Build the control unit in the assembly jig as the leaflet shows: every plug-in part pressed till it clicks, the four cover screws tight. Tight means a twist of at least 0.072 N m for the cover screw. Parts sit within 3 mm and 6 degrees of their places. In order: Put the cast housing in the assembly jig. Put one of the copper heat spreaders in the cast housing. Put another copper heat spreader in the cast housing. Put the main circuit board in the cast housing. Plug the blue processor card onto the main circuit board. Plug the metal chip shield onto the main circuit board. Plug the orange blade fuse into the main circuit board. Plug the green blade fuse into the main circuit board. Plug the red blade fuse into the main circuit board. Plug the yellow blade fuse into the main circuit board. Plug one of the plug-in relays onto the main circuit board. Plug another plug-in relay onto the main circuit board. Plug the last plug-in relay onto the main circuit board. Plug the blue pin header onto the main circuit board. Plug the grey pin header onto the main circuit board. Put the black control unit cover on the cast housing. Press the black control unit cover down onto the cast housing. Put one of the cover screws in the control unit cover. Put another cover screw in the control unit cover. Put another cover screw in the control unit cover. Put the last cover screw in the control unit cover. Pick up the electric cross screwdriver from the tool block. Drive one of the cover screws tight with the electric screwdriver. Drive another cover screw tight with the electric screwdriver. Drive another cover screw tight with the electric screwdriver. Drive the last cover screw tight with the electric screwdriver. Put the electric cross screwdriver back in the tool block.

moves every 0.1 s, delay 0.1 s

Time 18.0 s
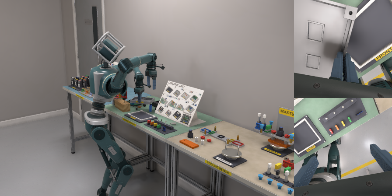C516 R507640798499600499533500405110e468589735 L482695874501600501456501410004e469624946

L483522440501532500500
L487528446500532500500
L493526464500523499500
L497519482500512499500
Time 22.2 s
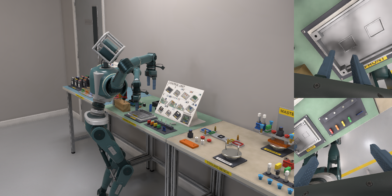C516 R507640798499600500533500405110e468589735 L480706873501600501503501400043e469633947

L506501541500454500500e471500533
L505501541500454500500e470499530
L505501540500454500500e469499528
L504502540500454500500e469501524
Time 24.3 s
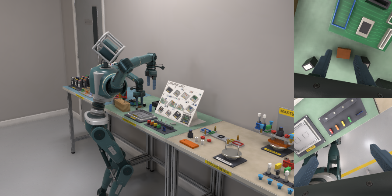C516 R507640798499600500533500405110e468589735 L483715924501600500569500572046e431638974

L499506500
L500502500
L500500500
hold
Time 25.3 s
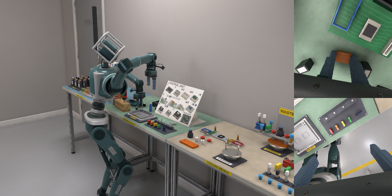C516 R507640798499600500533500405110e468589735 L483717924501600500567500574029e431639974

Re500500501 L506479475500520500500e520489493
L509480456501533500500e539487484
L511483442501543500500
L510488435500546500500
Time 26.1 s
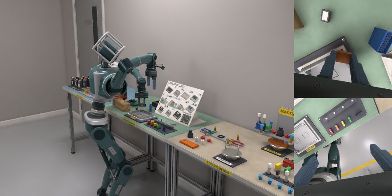C516 R507640798499600499533500405110e467589735 L490706880500600500597500476029e470634947

L510504435499545500500e534503443
L508508448499537500500e523506454
L506512464499526499500e515509467
L503514482499514499500e506510483
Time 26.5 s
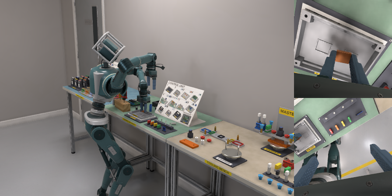C516 R507640798499600499533500405110e467589735 L494708855500600500566500425029e481637926

L501513495
L500508501
hold
hold
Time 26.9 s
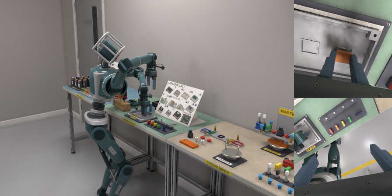C516 R507640798499600500533500405110e467589735 L494713852501600499560499420029e481639924

hold
L500500500
L500501500
L500502500501500501500
L500504500
L500505500
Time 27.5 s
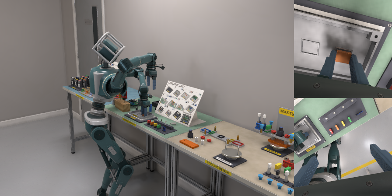C516 R507640798499600500533500405110e467589735 L494714852500600500560500420029e481639924

L500506501
L500505501
L500500500
hold
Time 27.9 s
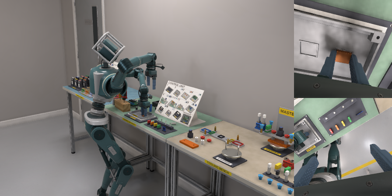C516 R507640798499600500533500405110e467589735 L494715852500600500560500420029e481640924

hold
hold
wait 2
L500500500500500500510
L500500500500500500507
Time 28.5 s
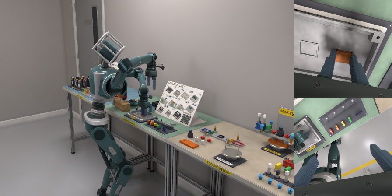C516 R507640798499600500533500405110e467589735 L494715852500600500560500420030e481640924

hold
hold
hold
L500495500
L500488500500499500504
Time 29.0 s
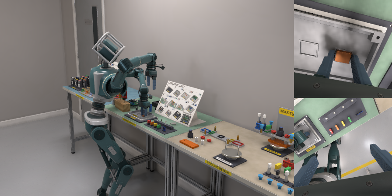C516 R507640798499600500533500405110e467589735 L494714852500600500560500420036e481640924

L502483509499493501500
L506482522497483503500
L511484537494472505500
L516486550492462505500
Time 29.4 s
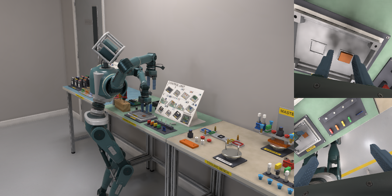C516 R507640798499600500533500405110e467589735 L497707862496600495578500437040e477637935

L518488558491458505500
L519489560491459504500
L520490560491463502500
L522492561492466500500
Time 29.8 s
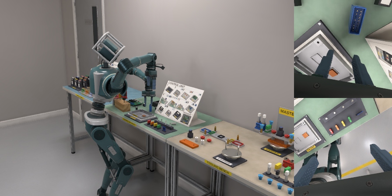C516 R507640798499600500533500405110e467590735 L505701888499598479600500494040e459638958

L525493560492468499500
L529494559493470499500e471499520
L537496553494473498500e486499509
L548498545495476497500
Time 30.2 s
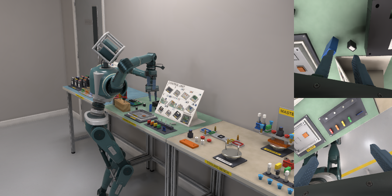C516 R507640798499600500533500405110e467589735 L519699913513595470592500539040e447638967

L557501531496479498500
L564505516497481498500
L566509501497482497500
L567510489497482496500
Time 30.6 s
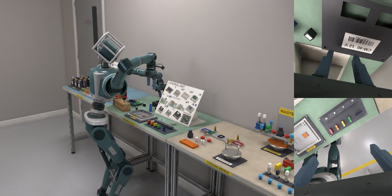C516 R507640798499600500533500405110e467589735 L545700922525592469576501565040e459642958

L564513479497479495500
L562516472497475494500
L547516475498479495500
L526514483499487497500
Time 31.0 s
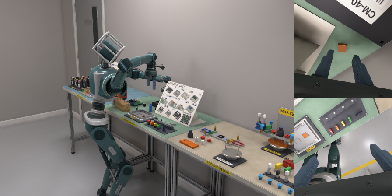C516 R507640798499600499533500405110e467589735 L569706914538589474553502585040e472646942

L511509492500494498500
hold
L501501498
hold
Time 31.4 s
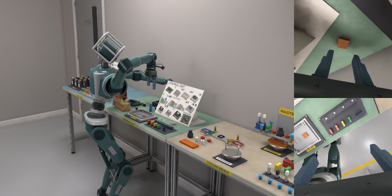C516 R507640798499600499533500405110e467589735 L573709912542588477546501589040e476648934

hold
hold
L499511498501499500500
L498520497
L498520497
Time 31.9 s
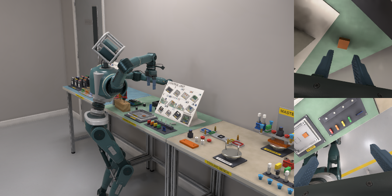C516 R507640798499600500533500405110e467590735 L573712911542588479545500589040e476650933

L500513499
L500507500
L500502500
hold
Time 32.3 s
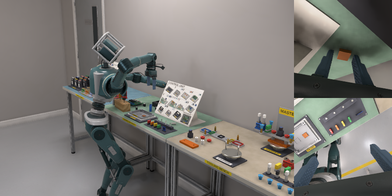C516 R507640798499600500533500405110e467590735 L573717910542588478545500589040e477652932

L500500500500500500475
hold
hold
hold
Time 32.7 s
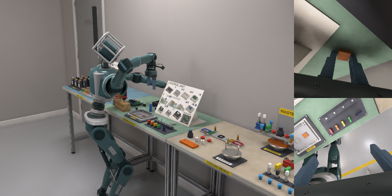C516 R507640798499600500533500405110e467590735 L573717911542588479545500589024e477652932

hold
hold
hold
L500500500500500500490
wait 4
L500494501
L500486502
L496474506499507500500
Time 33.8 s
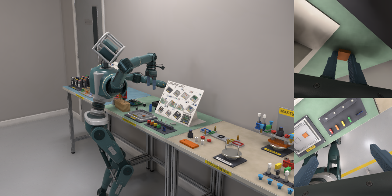C516 R507640798499600500533500405110e467590735 L573715911542588479545500589023e476651933

L489465511499517500500
L478458518500529500500
L466457520500539500500
L456458516499543500500
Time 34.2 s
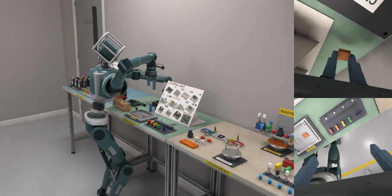C516 R507640798499600500533500405110e467590735 L567702915536588469566500575023e473646941

L449462509499543500500
L443468499500541500500
L440474489500539501500e480487523
L439480481500537501500
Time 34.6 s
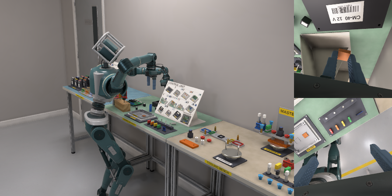C516 R507640798499600500533500405110e467590735 L543684919509588453599498516023e462639955

L440486475500537501500
L442494470500540501500
L446500466500543501500
L451506465500545501500
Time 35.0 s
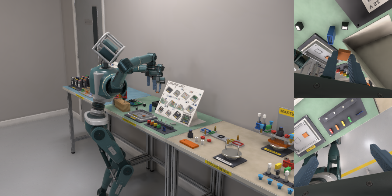C516 R507640798499600500533500405110e467590735 L520679909486588456594498466023e458638959

L457510465500546501500
L463514466500546501500e520504480
L469516467500546501500e524498474
L473518468500546500500e525492471
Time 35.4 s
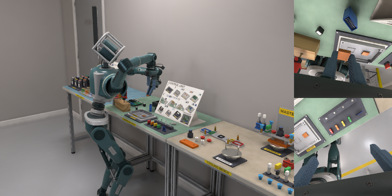C516 R507640798499600499533500405110e467589735 L501683894461589475551499414023e464640954

L476520469500545500500e525490468
L479521471500545500500e525491462
L482521471500545500500e523488459
L484525471500545500500e521499457
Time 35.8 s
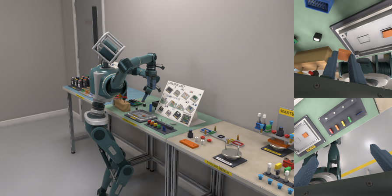C516 R507640798499600499533500405110e467589735 L489693879455589511475500403023e477635934

L487527472500543500500e518508456
L490529477500536500500
L493529483499526499500
L496523491499514499500
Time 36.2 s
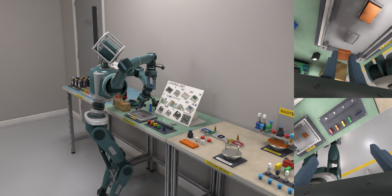C516 R507640798499600499533500405110e467589735 L484704869467588534428500430023e482638921

L499516498
L500508500
hold
hold
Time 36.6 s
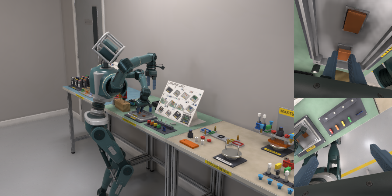C516 R507640798499600500533500405110e467589735 L483712867473589537420500440023e483642917

L500500500
L500501500500500501500
L500502501
L500503501
L500505500
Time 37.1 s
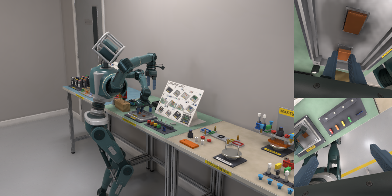C516 R507640798499600500533500405110e467589735 L483712867472589537420500440023e483642917

L500506499
L500505499
L500503500
L500500500
